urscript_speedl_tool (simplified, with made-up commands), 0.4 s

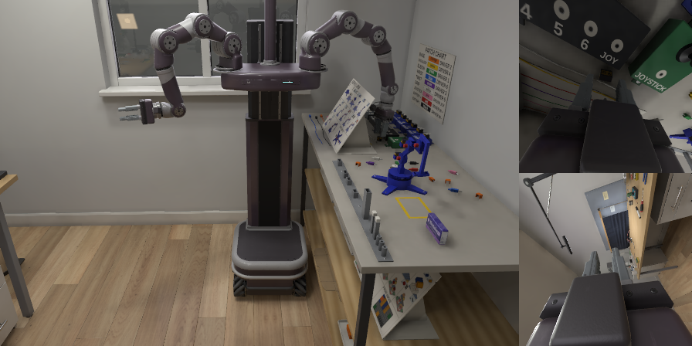R -556 475 1590, -94 0 -35, 3 100 -8, 26. L 599 681 1938, -10 99 -4, 35 0 -94, 44. Base. Camera 725, 0 42 91, 100 1 0

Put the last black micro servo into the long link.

right: speedl(in_tool([0.000, 0.000, 0.000, 0.00, 0.00, 0.00]), a=5)
right: rq_move(186)
left: speedl(in_tool([0.000, 0.000, 0.038, 0.00, 0.00, 0.02]), a=5)
left: rq_move(136)
set_base([0.000, 0.000, 0.000])
